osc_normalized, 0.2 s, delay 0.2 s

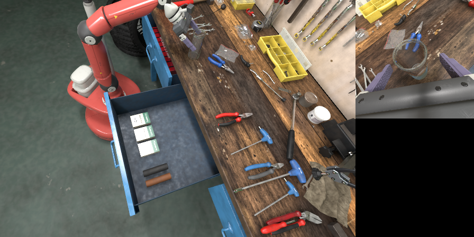R 491 215 356, 75 15 -65, 20 -98 0, 110. Camera 652 -478 930, -9 44 -90, 90 43 12

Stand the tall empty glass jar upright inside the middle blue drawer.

[0.014, 0.002, -0.014, 0.000, 0.000, 0.000, -1.00]
